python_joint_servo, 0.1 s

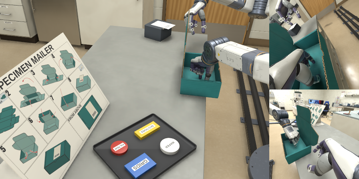R joints 64 40 -47 78 104 -75 -6, 600 -142 918, -33 45 -83, 71 70 9, 28, tips 15 17 124, 15 77 125, 6 44 74, -10 40 66, -22 39 60. L joints 89 42 -102 99 97 -41 -15, 545 82 797, 1 0 -100, -38 93 -1, 25, tips 15 -19 124, 15 -74 125, 6 -44 74, -10 -40 66, -22 -40 59. Torso joints 567. Base. Camera 564 1031 1374, 23 -79 -57, -96 -28 0
right.servo_j([1.126, 0.690, -0.826, 1.362, 1.821, -1.308, -0.106])
right.gripper.move(0.028)
right.move_thumb(0.015, 0.017, 0.124)
right.move_index(0.015, 0.077, 0.125)
right.move_middle(0.006, 0.044, 0.074)
right.move_ring(-0.010, 0.040, 0.066)
right.move_little(-0.022, 0.039, 0.060)
left.servo_j([1.561, 0.735, -1.786, 1.734, 1.685, -0.715, -0.266])
left.gripper.move(0.025)
left.move_thumb(0.015, -0.019, 0.124)
left.move_index(0.015, -0.074, 0.125)
left.move_middle(0.006, -0.044, 0.074)
left.move_ring(-0.010, -0.040, 0.066)
left.move_little(-0.022, -0.040, 0.059)
torso.move(0.567)
base.move(0.000, 0.000, 0.000)

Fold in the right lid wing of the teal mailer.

right.servo_j([1.121, 0.676, -0.822, 1.318, 1.806, -1.250, 0.028])
right.gripper.move(0.031)
right.move_thumb(0.015, 0.015, 0.124)
right.move_index(0.015, 0.079, 0.125)
right.move_ring(-0.010, 0.041, 0.066)
left.servo_j([1.547, 0.731, -1.794, 1.726, 1.681, -0.707, -0.271])
left.gripper.move(0.010)
left.move_thumb(0.017, -0.024, 0.124)
left.move_index(0.016, -0.072, 0.125)
left.move_little(-0.021, -0.040, 0.060)
